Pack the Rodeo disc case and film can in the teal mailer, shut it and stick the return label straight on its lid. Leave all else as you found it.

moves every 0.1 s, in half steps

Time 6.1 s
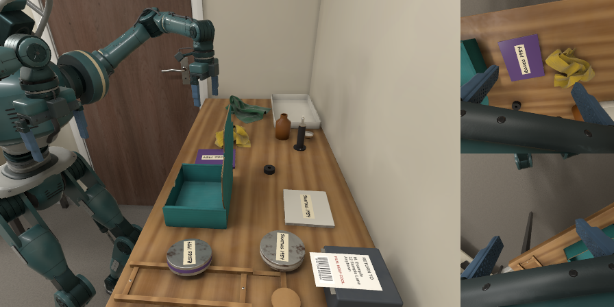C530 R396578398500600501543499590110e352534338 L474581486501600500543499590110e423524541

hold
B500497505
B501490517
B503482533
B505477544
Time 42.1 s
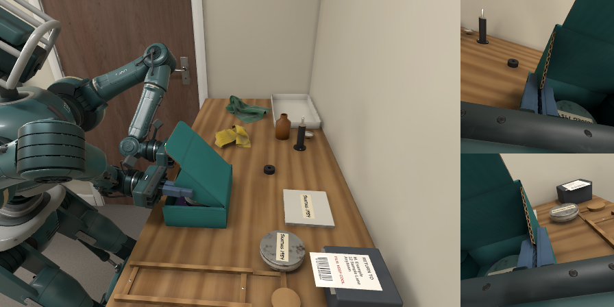C530 R471607391599510487487505401002e429550344 L475606436599510497498495400002e438547487

L500500500500500500500
hold
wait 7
L500500500500500500522
hold
hold
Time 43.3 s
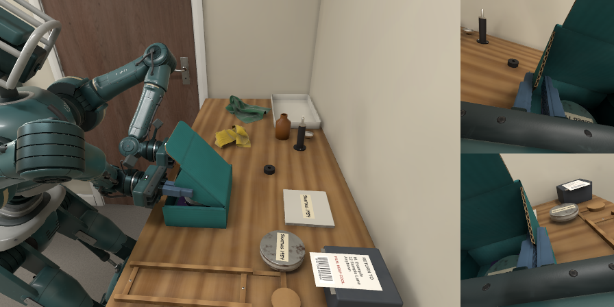C530 R471607391599510487487505401002e428550344 L475606436599510497498495400019e438547487

hold
hold
hold
L494502501502500504500
L473510503504498514500
L455512502508496523516
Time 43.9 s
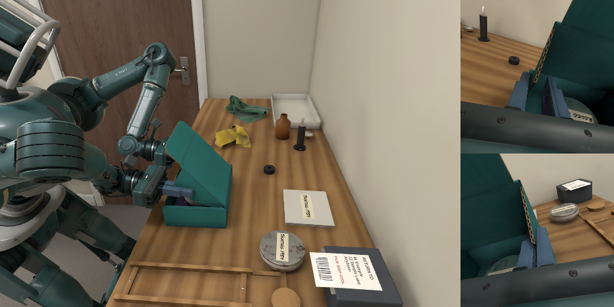C530 R471607391599510487487505401002e428550344 L472607436599515498498497400024e438547487

L451506493514500527500
L455496482518506527500
L464486472522514525500e477456501
L472480466523518523500
L478478468524518520500
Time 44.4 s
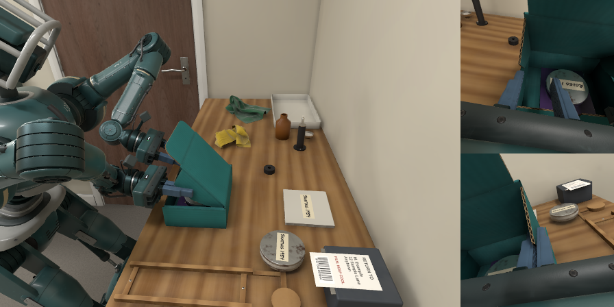C530 R471607391599510487487505401002e428550344 L461605431592539496490513401040e434538488

L481476471526518519500
L483472477527520517500
L483470481526520515500
L485470485527520512500
L485470485527520512500
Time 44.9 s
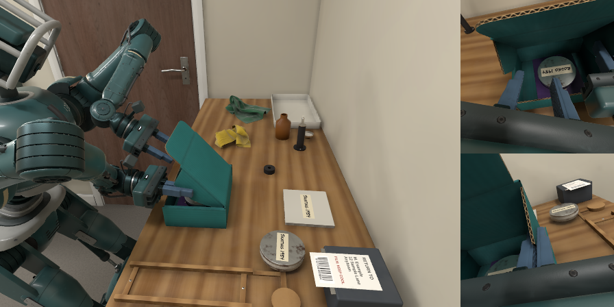C530 R471607391599510487486505401002e428550344 L456597424584554492469534411040e426529491

L484468487527520512500e470470511
L486468487529520512500
L486470487530520513500
L486470487528522514500
L489468489527522512500
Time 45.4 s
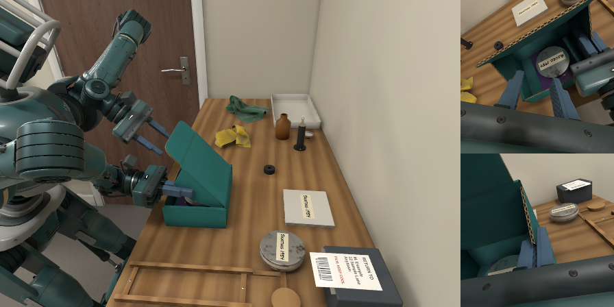C530 R471607391599510487487505401002e428550344 L451589421575566493448551431040e420523493

L495466489528522510500
L502466488527524508500
L508466488525526509500
L515466489524526509500
L519466490523526508500
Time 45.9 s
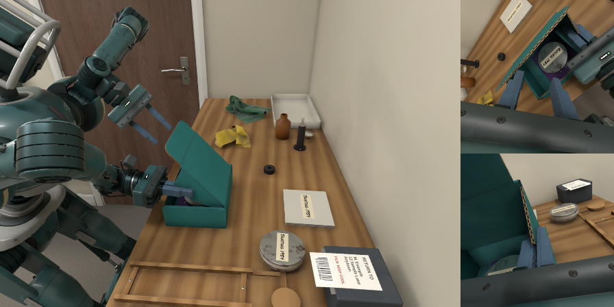C530 R471607391599510487487505401002e428550344 L452579417566574494430559459040e418522494

L520466491525528507500
L520466491525528507500
L522468491523528508500
L530480489523526508500
L553508491519522505500e519514483
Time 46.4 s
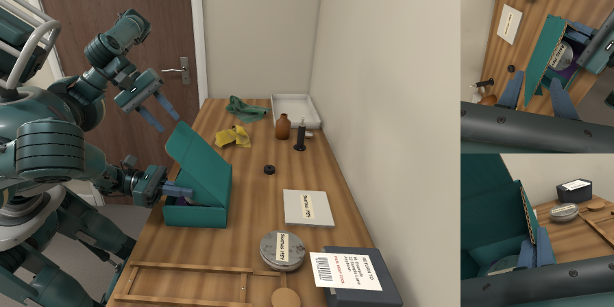C530 R471607391599510487486505401002e428550344 L458571415559580495420559492040e420523492

L567536493514518503500e527522486
L555544496510514502500
R495500504502498499500 L537554495504508500500
R492498508504496498505 L517564495
R487498516504490500505 L503564492498500496500
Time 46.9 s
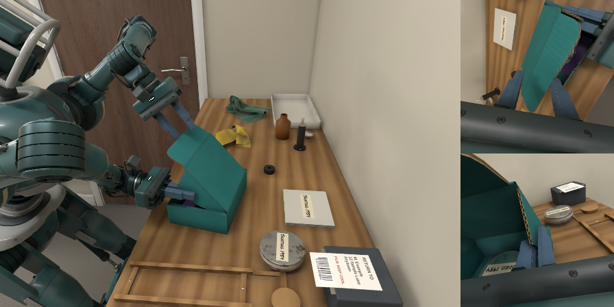C530 R473607389598510481481502402005e429550345 L466578415556583496417556507042e425527491

L501558491
R486500517504488498505 L501548493
L509542496
R494500507504496498505 L512534497
L508518499
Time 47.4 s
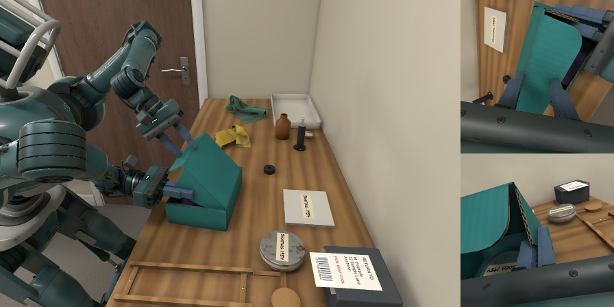C530 R472607391598510485484503401004e429550345 L467590414557582496418557507040e428531490

R496498506503496501500
hold
hold
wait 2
L502500499501498502500
L500488500502498504500
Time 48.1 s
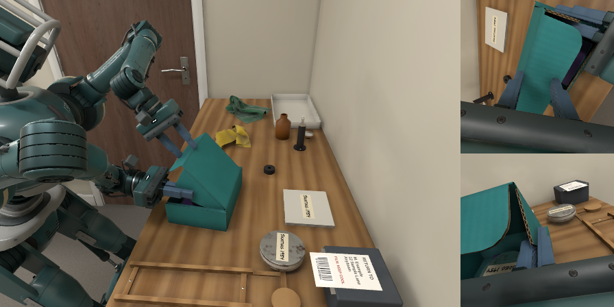C530 R472607391598511485484503401004e429550345 L467590414557582496418557507041e428531490

L499480498499498503500
R495500504502496499520 L500480500
R497500503 L500488500
hold
hold
